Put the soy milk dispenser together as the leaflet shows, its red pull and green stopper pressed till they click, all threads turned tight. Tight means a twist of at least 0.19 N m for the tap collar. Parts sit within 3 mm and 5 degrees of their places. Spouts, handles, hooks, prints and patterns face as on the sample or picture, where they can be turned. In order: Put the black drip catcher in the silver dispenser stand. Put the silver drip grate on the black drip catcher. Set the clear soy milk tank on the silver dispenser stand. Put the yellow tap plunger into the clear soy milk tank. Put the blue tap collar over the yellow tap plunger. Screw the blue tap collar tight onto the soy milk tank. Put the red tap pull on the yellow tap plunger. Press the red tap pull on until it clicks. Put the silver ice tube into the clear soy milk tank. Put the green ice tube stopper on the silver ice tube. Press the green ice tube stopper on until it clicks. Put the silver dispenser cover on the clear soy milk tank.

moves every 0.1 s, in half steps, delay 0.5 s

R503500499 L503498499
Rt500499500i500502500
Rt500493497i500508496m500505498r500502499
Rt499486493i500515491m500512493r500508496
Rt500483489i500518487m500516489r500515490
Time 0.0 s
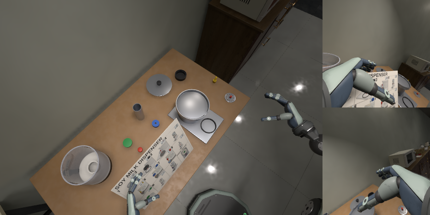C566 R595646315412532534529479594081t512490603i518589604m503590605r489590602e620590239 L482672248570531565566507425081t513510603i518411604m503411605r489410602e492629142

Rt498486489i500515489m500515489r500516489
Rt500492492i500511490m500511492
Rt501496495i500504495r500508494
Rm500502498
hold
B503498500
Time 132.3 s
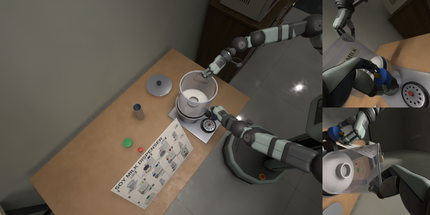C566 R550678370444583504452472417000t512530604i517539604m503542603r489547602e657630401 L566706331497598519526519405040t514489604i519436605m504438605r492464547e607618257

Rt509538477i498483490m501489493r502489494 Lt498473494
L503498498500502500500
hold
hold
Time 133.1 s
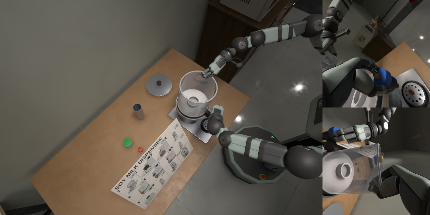C566 R550678370444583504452472417000t512531604i518539604m504542603r489547602e657630401 L566706331508598518465519408040t513489604i519436605m505438606r492464547e600628264

L502498499503490501500t500501500
L503498498504480500500i500499500m500499500
L503498498503456501500t500503500i500497500m500498500
L503498498500432500500t501505500i500493500m500492499r500501502
L505498497500422500500t500506500i500490500m500488499r500502505e528464470
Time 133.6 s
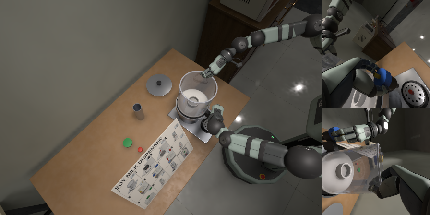C566 R550678370444583504452472417000t512531604i518539604m504542603r489547602e657630401 L566706331508598518467519408044t512491604i519434606m505436606r492464547e600627263

L505500497500422500500t500503500i500494500m500491499r500502505
L504500500498422501500i500498500m500497500r500501505
L504498502498420501500r500500504
L505498504498420501500
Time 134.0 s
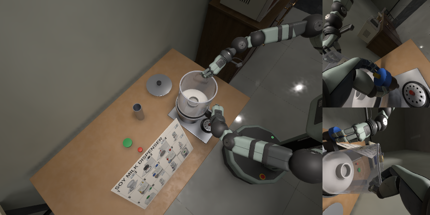C566 R550678370444583504452472417000t512531604i518539604m504542603r489547602e657630401 L566706331503598521490521403047t512493604i520432606m505434606r492464547e604622258

L504500502500422500500t500499500r500500502
L504500502500422500500
L502498503498422501500
L503498505498422501500
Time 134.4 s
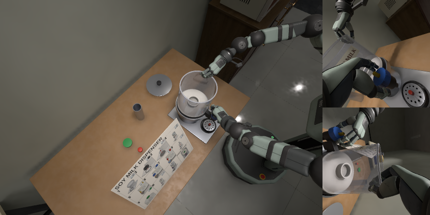C566 R550678370444583504452472417000t512531604i518539604m504542603r489547602e657630401 L566706330490598517553520418060t512497604i520425606m505425605r492466554e610614258

L502498506500420500500
L500498504500420500500
L501498502498420501500
L502498503498418501500
